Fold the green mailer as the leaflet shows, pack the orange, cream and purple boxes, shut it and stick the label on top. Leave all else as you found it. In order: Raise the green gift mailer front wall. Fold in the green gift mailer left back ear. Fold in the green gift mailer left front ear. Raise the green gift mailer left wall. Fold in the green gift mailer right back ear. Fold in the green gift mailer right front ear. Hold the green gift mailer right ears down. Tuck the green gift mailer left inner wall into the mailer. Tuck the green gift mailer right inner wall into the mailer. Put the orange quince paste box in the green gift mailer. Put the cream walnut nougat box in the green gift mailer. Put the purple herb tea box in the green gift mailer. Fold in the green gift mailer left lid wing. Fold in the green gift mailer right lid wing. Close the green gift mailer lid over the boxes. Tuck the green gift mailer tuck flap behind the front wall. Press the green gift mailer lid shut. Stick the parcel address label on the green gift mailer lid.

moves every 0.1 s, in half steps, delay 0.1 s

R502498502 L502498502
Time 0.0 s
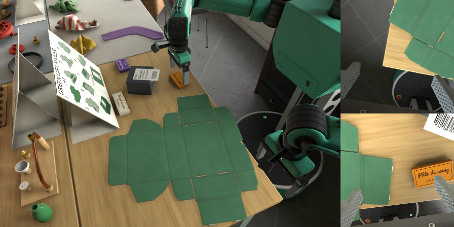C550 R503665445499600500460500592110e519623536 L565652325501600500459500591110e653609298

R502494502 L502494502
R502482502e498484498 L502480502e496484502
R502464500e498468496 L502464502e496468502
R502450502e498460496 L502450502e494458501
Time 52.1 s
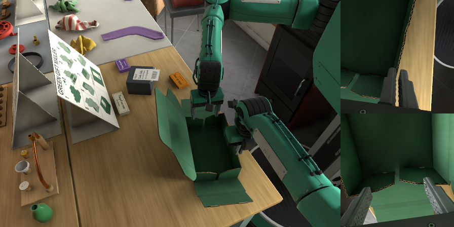C550 R526678399500600500401500487079e544615490 L552675356500600502598500518005e579612269

L550476427529434491500
L555492415535426490500
L556498409538422488500e668516395
L546508410540426482500e672512418
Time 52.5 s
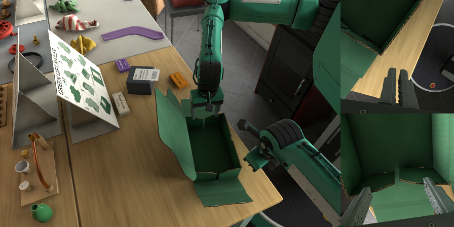C550 R526678399500600500401500487079e544615490 L562670341499597525578485560005e602613249

L531524413545432473500e666510437
L520538412550438467500
L512544411554442466500
L505546412554444464500
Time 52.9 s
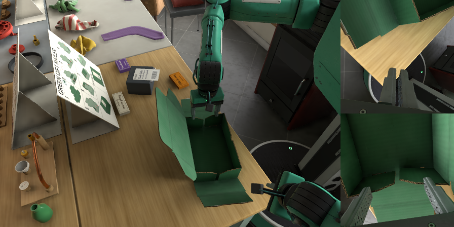C550 R526678399500600500401500487079e544615490 L569676322498584555536449578005e637615235

L497546413554446466500
L469540428543456472500
L431534450526472483500
L402524477513488491500
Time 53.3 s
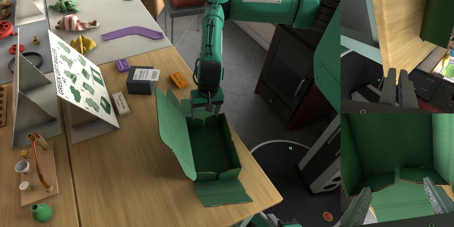C550 R526678399500600501401500487079e544615490 L565685305490561579496421561005e652617233

L392514494e406530516
L406496514e416518517
L430474535
L457456548
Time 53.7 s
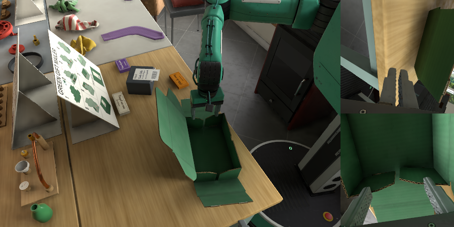C550 R526678399500600501401500487079e544615490 L545687304490558581492419558005e635622236

L474444552
L487448547
L494458540
L497472526
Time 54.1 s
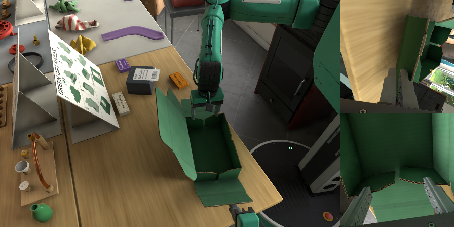C550 R526678399500600500401500487079e544615490 L540677314490559580492419558005e629622238

L499486514
hold
hold
hold
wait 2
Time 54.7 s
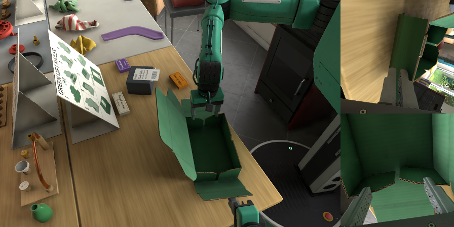C550 R526678399500600500401500487079e544615490 L539675316490559580492419558005e628621238

L500498504
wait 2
L502498502
hold
L500498504500500500540
L498494522504500500540
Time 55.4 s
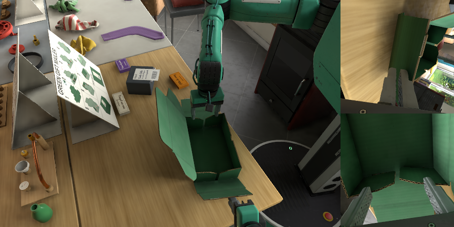C550 R526678399500600500401500487079e544615490 L539675316490559580492419558006e628621238

L496490542510500501540
L494488558510500501528e475508509
L493486566508500501500e466504512
L493486568506500501500e466504512
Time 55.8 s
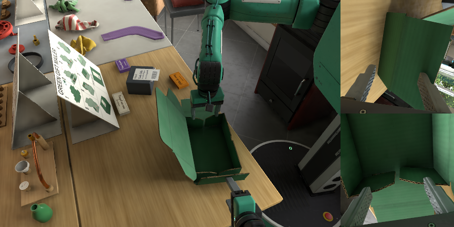C550 R526678399500600500401500487079e544615490 L538673325489554583493416554065e625622239

L493490564e464504514
L494496556498500502500
L495502548494500499500
L498508540482500498500
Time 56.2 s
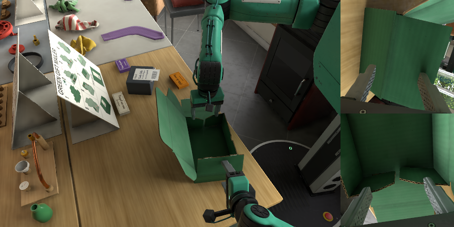C550 R526678399500600500401500487079e544615490 L536672337489553584493415553065e619622241

L499510532470500497500
L499510526462500496500
L498512520458500494500
Re500512498 L498514516456500493500e440446532
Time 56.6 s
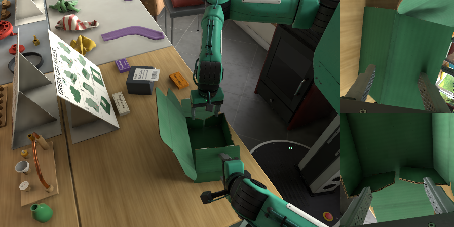C550 R526678399500600500401500487079e544615490 L536674343490570570491429570065e610617245

L499516512456500495500e440444538
L501516510456500495500
L501516508456500493500
L501514506456500493500
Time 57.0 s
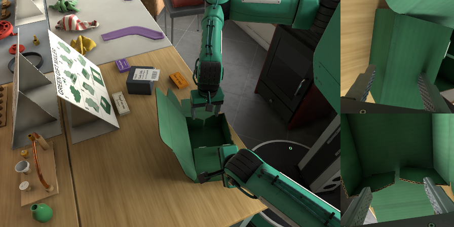C550 R526678399500600500401500487079e544616490 L535677345493589546489454588065e599606251

L499516506454500493500
L500524504454500495500
L502530504456500495500
L502532504464500494500
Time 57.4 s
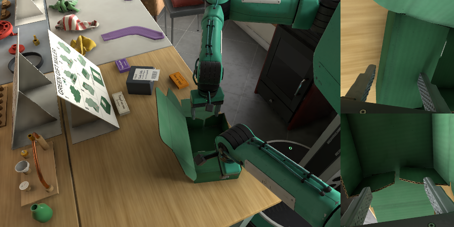C550 R526678399500600500401500487079e544616490 L535681346497599516487484598065e586598263

L502528502474500495500e461490548
L502518500486500499500
L502506500494500499500
hold
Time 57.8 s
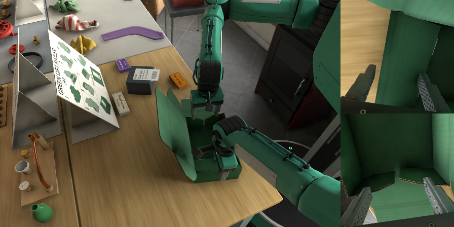C550 R526678399500600500401500487079e544615490 L535685346499600500487500599065e578595272

hold
L503514494500500500467
L503530488
L503536486
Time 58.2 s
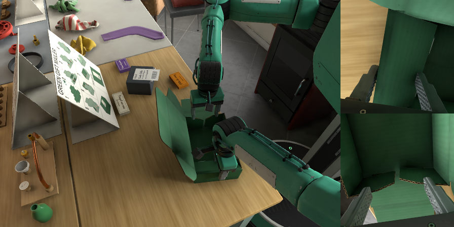C550 R526678399500600500401500487079e544615490 L535687346499600500487500599047e578595272

L501532492
L500522496
hold
hold
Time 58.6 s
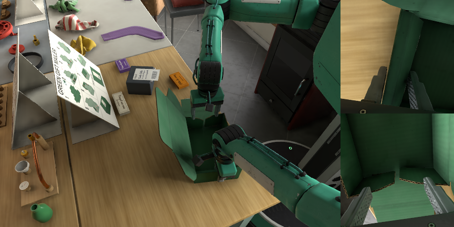C550 R526678399500600500401500487079e544615490 L536692344500600500487500599032e578599271

hold
L503498490500500500474
L504496484
L501494486
hold
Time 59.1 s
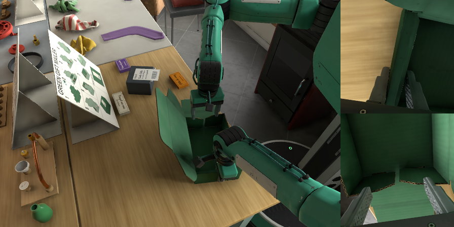C550 R526678399500600500401500487079e544615490 L536692342499600501488499599019e579599270

L500498498
L500496504
L500494504
hold
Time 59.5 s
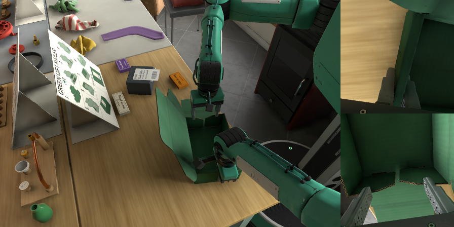C550 R526678399500600500401500487079e544615490 L536692341500600500488500599009e580599269

L500502504
L500512504
L500518504e493508507
L500526504
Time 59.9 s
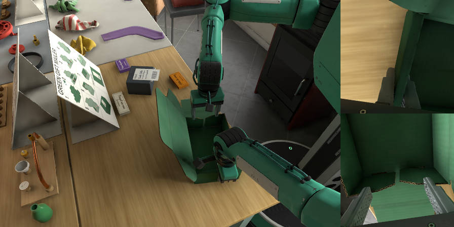C550 R526678399500600500401500487079e544615490 L536692341500600500488500599009e580599269

L500534504500498500504
L500536504
L500532504
L500524504
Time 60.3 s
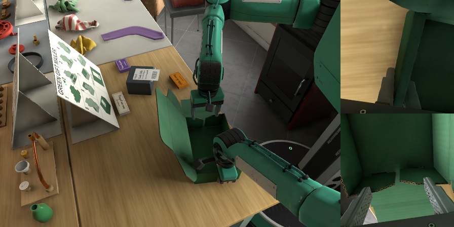C550 R526678399500600500401500487079e544615490 L536694341499600499488501599009e579599270

L502510504502498498490
L502500502
L502498504502498498504
hold
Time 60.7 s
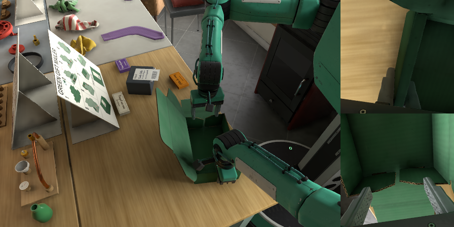C550 R526678399500600500401500487079e544615490 L536695341499600500488500599009e579600270

hold
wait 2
R502500504500500500486 L501498506
R506482505500502500500 L501496508
R521466510494514497500
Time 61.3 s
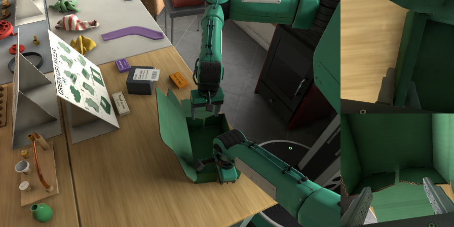C550 R526677399500600500401500487067e544615490 L536695341499600500489500599009e579600270

R538460518488530495500
R561474533481548490500
R576488540475560487500e547516591 L502498500502500500500
R584496545472570483500e561520605 L498498500510500503500
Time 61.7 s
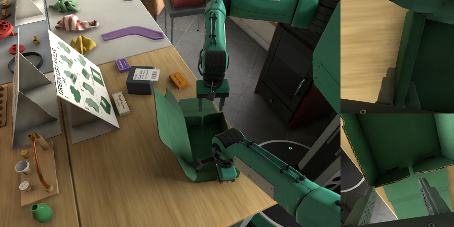C550 R534671403503600492400504508065e548615499 L536694342500600500488500599009e579600270

R583498547472574481500 L494496497520500504500
R568510558471576475500 L492496495528500505500
R543522567471574469500 L492494495528498503500
R516538578470570463500 L494494495526500503500
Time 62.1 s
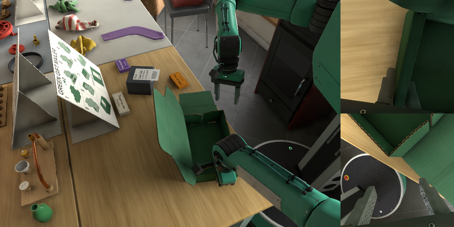C550 R550672414506595468419523554065e563619522 L535694341498599512488488599009e584602264

R495546582470566459500 L494496497524500503500e527516473
R483550585470564459500 L496498498
R476546576474560461500 L500498498506500503500
R450534555481544472500
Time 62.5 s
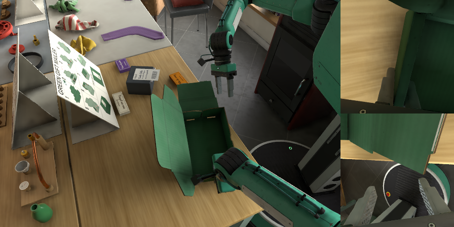C550 R550680430511582444464555575065e588623542 L533693341497596527487473595009e589605259

R423520528488528483500e491510493
R405510504495514491500e455512473
R407502488498504498500 L500502498500500500500
R420494477 L502502500494500499500
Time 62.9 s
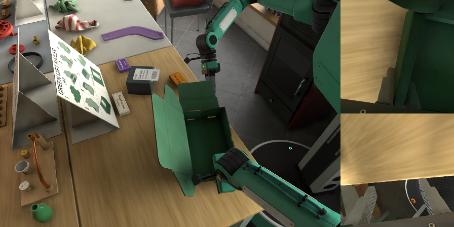C550 R535686438509575434491567574065e590624543 L533693341496596527488473595009e589606259

R441490468 L504500502486500499500
R471482453 L504498504480500498500
R496476439 L502500504480500498500
R510470427 L502500502480500498500
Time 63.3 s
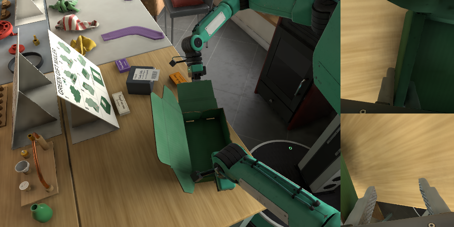C550 R522684432509574434491567574065e580627536 L533694341498598519487481597009e586604262

R513470421e454494463 L502502500480500498500
R513474419 L502500502480500498500
R512478423 L502500502482500500500
R512486429
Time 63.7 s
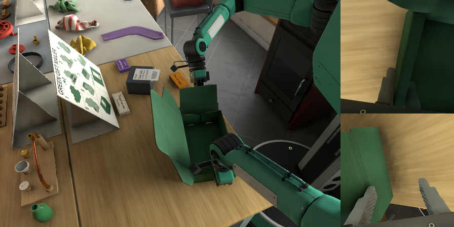C550 R524679416508575434491567574065e571626529 L533694342499600506487494599009e581601268

R511488431502500500500 L502500498492500499500
R511492435506500501500
R511496435510500503500
R508506459522500504500e454478445
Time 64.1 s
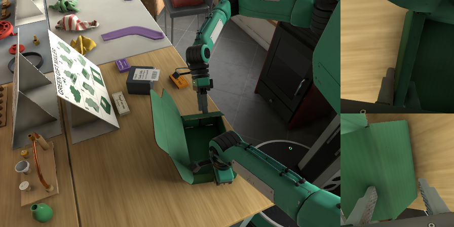C550 R526676402508576436491565575064e563627520 L533694341500600501487499599009e579600269

R504510480534500504500
R503510490542500504500 L502496502502500500500
R503512494544498505500
R502512496544498507500
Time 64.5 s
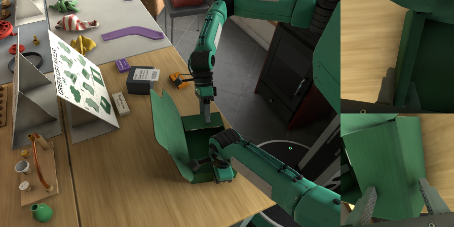C550 R526678396506588453490548587065e554621509 L533694341499600499487501599009e579600271

R502512498542500506500
R502516500542500506500
R502522500542500504500e466470422
R502524500536500504500e473478431
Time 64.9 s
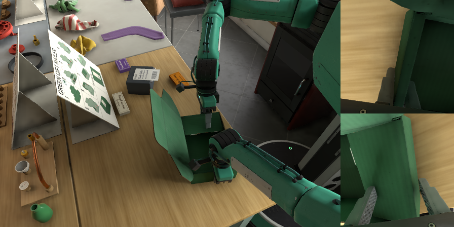C550 R527681395502598481488519597065e546614495 L533694341500600499487501599009e578600271

R502518500526500503500
R502510502514500501500
hold
hold
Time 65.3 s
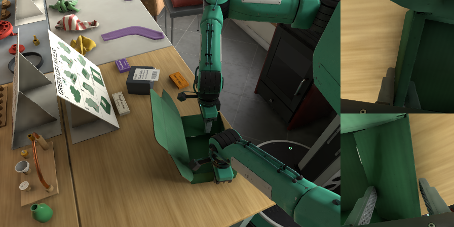C550 R527685395500600500488500599065e542611485 L533694341499600499487500599009e578600271

hold
R502500500
hold
L504498500
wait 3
R501514506502500500467 L504498500500500500523
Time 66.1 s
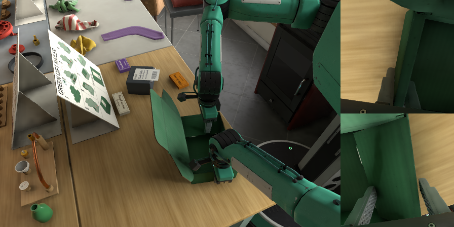C550 R527685395500600500488500599065e542611485 L533694341499600500487500599009e579600271

R501528512
R500536516 L502498500
R501532512500500500500
R499520508500500500497
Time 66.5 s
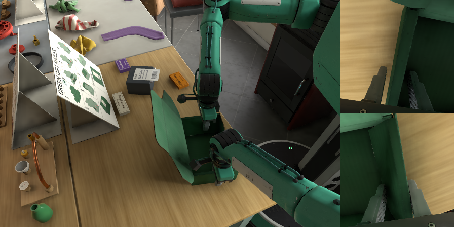C550 R527689397500600500487500599032e543614485 L534694341499600499487501599032e579600271

hold
hold
hold
R501498510500500500490
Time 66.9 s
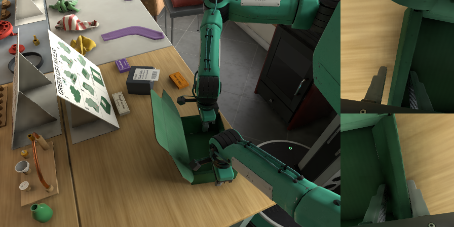C550 R526692397500600500487500599030e543615486 L533694341500600500487500599032e579600271

R500496518500500500490
R500496516502500500490
R501496508504500500490
R502496502504500500490
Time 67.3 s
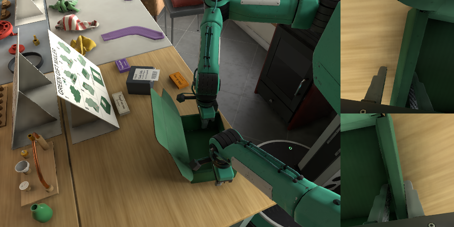C550 R526691400501600499487501599020e544615489 L533694341500600500487500599032e579600271

R502496500504500500490
R502494500502500502492
R502496502502500502494
R502504500
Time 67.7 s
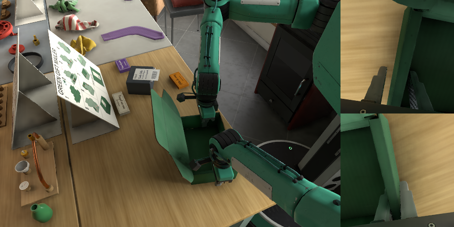C550 R526691400500600500487500599009e544615489 L533694341500600500487500599032e579600271

R502512500
R502520500
R502526502
R502534502
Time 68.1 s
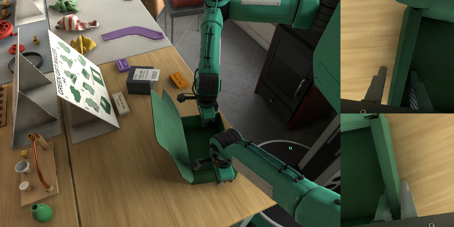C550 R526692400500600500487500599009e544615488 L534694341499600500487500599032e579600271

R504536502
hold
R504520504500500498504
R504510504
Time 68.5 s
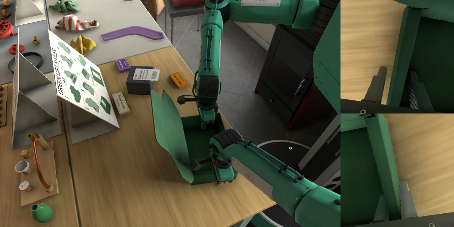C550 R526694399499600500487500599009e544616488 L534694341500600500487500599032e579600271

R504502504
hold
R504500502
Re497494492
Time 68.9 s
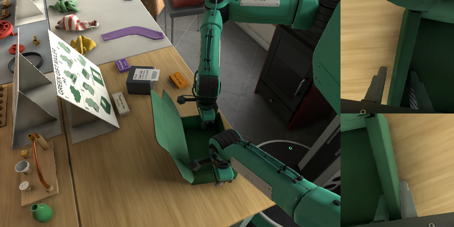C550 R526694400499600500487500599009e544617488 L533694341500600500487500599032e579600271

hold
hold
hold
R502500502500500498536
hold
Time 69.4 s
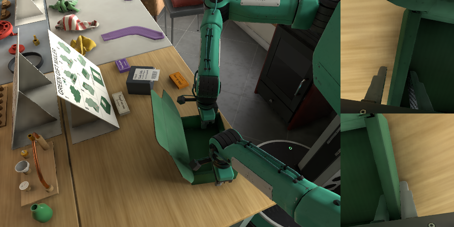C550 R526694400500600500487500599009e544615488 L533694341500600500487500599032e579600271

hold
hold
hold
hold
R502488500 L502488500
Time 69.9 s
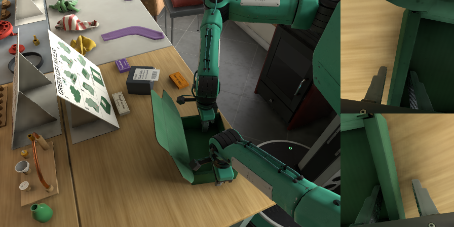C550 R526694400500600500487500599045e544616488 L533694341500600500487500599032e579600271

R502470500 L502470500
R504446500 L506446501e506468499
R510424501 L510424501
R513408509500494502500 L516404500502504498500
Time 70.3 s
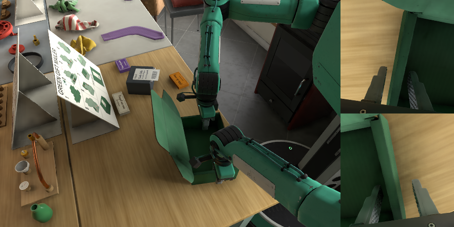C550 R526688400501600500487500599045e544613489 L534689341500600500487500599032e580596270

R516404522502482500500 L523392494504512498500
R515420544502462500500e520458542 L528384481510528497500e549460459
R510450572500438498500e529472565 L532382465521548494500e566474443
R507474589498424498500e540490579 L535384453527562493500e573494437
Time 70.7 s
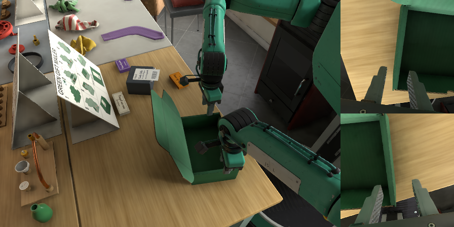C550 R529670405500600501473499596045e546604495 L538667340501600504497496600032e588587264

R502482595500418498500e546498581 L536384448529570493500e570498445
R491486600500418500500e548502578 L517394452527570493500
R477492606500418500500e552506576 L484416460527568491500
R457502616500418498500e555506572 L445448472525560493500
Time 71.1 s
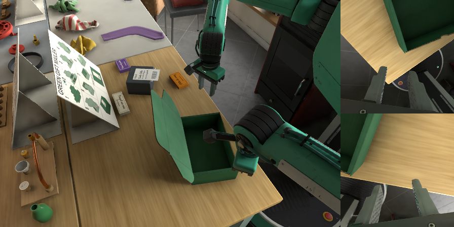C550 R529665424500600500426500567045e555602513 L544643330511597521541477588032e602585252

R439510622500420498500e552510562 L415484487519548494500
R429514621500422500500e545510549 L400504495515538496500
R427514621500424500500e538514540 L398510499515534496500
R432512611500432500500e527512527 L400510497514534498500
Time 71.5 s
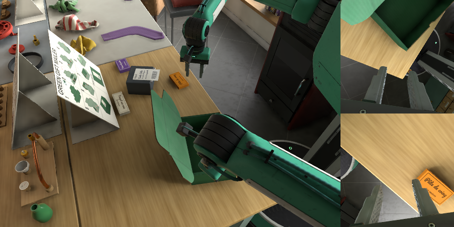C550 R517667449500600500401500515045e567604527 L528637325525593529568462563032e592588259

R439510600500440500500e522506520 L400510495512534497500
R449512583500448502500e513506511 L408514494510530497500
R457506568500456502500 L416508497510526499500
R469504549500468502500 L438506497508520501500
